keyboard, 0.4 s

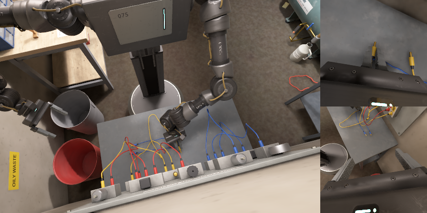R -486 788 203, 67 67 -31, -9 -34 -94, 110. L 61 1061 130, 26 77 -59, -92 0 -40, 10. Base. Camera 1078, -4 94 33, 100 4 0

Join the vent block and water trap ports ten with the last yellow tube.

L> a6 r27 w9 e1 j1 x10
